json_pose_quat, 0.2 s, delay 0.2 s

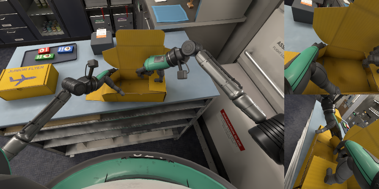R 459 2 87, 1 16 -99, 13 98 16, 28, tips 16 17 108, 16 77 109, 6 44 74, -10 40 66, -21 39 59. L 457 121 55, 9 -79 -60, -94 -28 22, 96, tips 15 33 109, 21 -126 110, 4 -127 111, -13 -127 108, -30 -123 86. Base. Head 4 56. Camera 82 5 557, 54 4 -84, 7 -100 0
{"right": {"position": [0.459, 0.002, 0.087], "rotation": [0.001, 0.065, 0.995, 0.082], "gripper": 0.028, "thumb": [0.016, 0.017, 0.108], "index": [0.016, 0.077, 0.109], "middle": [0.006, 0.044, 0.074], "ring": [-0.010, 0.040, 0.066], "little": [-0.021, 0.039, 0.059]}, "left": {"position": [0.457, 0.121, 0.055], "rotation": [0.340, 0.744, -0.496, 0.291], "gripper": 0.096, "thumb": [0.015, 0.033, 0.109], "index": [0.021, -0.126, 0.110], "middle": [0.004, -0.127, 0.111], "ring": [-0.013, -0.127, 0.108], "little": [-0.030, -0.123, 0.086]}, "base": [0.000, 0.000, 0.000], "head": [0.067, 0.977]}

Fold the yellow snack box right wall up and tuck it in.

{"right": {"position": [0.463, -0.076, 0.138], "rotation": [0.002, 0.063, 0.994, 0.095], "gripper": 0.047, "thumb": [0.011, 0.002, 0.118], "index": [0.015, 0.083, 0.116], "little": [-0.021, 0.039, 0.060]}, "left": {"position": [0.458, 0.121, 0.052], "rotation": [0.336, 0.743, -0.499, 0.292], "thumb": [0.011, 0.028, 0.112], "index": [0.022, -0.124, 0.112], "middle": [0.004, -0.126, 0.112], "little": [-0.029, -0.122, 0.087]}}
